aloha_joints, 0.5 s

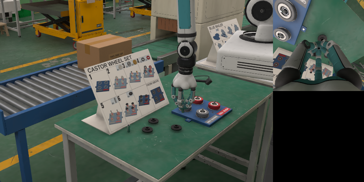R joints 2 45 142 -6 -6 -48, 332 -8 109, 0 1 -100, 62 79 1, 7, tips 0 -11 146, 12 -4 147, 8 9 146, -6 9 147, -10 -3 147. Torso joints 876. Base. Camera -46 1240 722, 40 -83 -39, -90 -44 1
[0.043, 0.777, 2.471, -0.105, -0.108, -0.843, 0.04, 0.000, -0.011, 0.146, 0.012, -0.004, 0.147, 0.008, 0.009, 0.146, -0.006, 0.009, 0.147, -0.010, -0.003, 0.147, 0.876, 0.000, 0.000, 0.000]

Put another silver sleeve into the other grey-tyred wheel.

[0.459, 0.796, 2.517, -0.024, -0.169, -1.342, 0.00, 0.000, -0.003, 0.141, -0.002, 0.000, 0.139, 0.000, 0.001, 0.140, 0.002, 0.001, 0.140, 0.002, 0.000, 0.140, 0.876, 0.000, 0.000, 0.000]
